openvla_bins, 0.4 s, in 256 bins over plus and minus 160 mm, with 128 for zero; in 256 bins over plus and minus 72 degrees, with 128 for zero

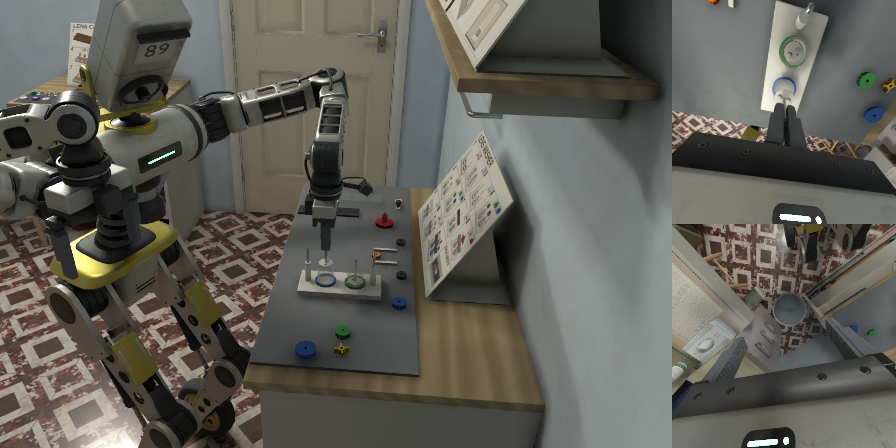R -352 40 841, -2 87 50, 49 -43 76, 110. L -23 43 1236, -2 87 50, -9 49 -87, 4. Base. Camera 1539, 2 -87 -50

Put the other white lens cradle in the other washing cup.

128 128 128 128 128 128 255 128 131 129 128 128 128 0 128 128 128
